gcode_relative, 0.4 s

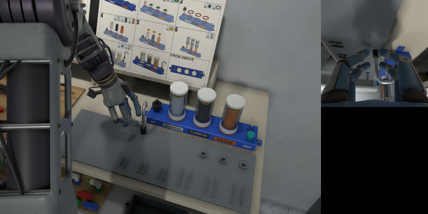R 832 105 75, 3 -40 -91, 99 15 -3, 21, tips 18 -18 147, 18 18 147, -18 19 146, -18 -18 146. Camera 287 -162 748, 66 21 -72, 32 -95 2

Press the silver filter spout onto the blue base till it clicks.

G91 G1 X1.4 Y17.0 Z47.3 A9.0 B-5.5 C-29.3 S20.4
